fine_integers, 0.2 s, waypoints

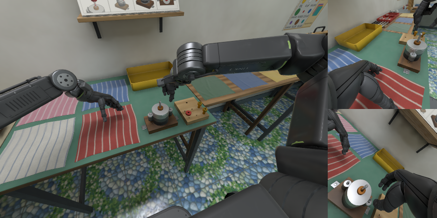R 482 -177 158, 0 0 -100, 100 1 0, 30, tips 13 18 104, 20 61 105, 5 61 105, -8 34 56, -18 33 50. L 536 50 85, -52 -23 -83, -72 63 28, 81, tips 13 10 103, 18 -89 104, 3 -90 105, -11 -90 102, -24 -88 86. Base. Head -20 45. Camera 130 -28 467, 66 -24 -71, -34 -94 0
48165,-17735,15823,-22095,-22300,-35,3012,1303,1812,10418,2013,6080,10521,521,6086,10497,-844,3389,5560,-1824,3261,5040,53604,5038,8459,11367,-22737,-367,8060,1262,1035,10330,1774,-8905,10425,337,-8955,10524,-1054,-9011,10210,-2366,-8788,8573,0,0,0,-3499,7844

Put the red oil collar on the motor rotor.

47968,-19481,15753,-22853,-21509,-29,3004,1293,1772,10417,2016,6075,10523,523,6072,10492,-848,3401,5518,-1804,3254,5042,53642,5012,8489,11389,-22732,-280,8060,1262,1035,10330,1773,-8905,10425,337,-8955,10525,-1055,-9011,10210,-2368,-8788,8574,27,9,0,-3332,7688
